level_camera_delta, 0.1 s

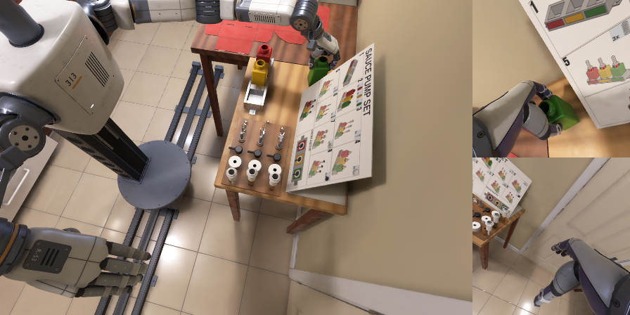R -229 433 14, 0 100 0, 97 0 -23, 96, tips 15 -12 123, 21 106 124, 4 106 125, -13 107 122, -28 104 102. L 295 689 669, 0 100 0, -100 0 2, 49, tips 15 -14 124, 24 -79 125, 6 -79 125, -10 -40 64, -21 -39 58. Base. Camera 1626, -3 92 40, 100 3 0

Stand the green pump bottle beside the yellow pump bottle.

R500500500t500500500 L499486499500501500484t501479496i499511498m500511497r500500497l501500498 B500500500
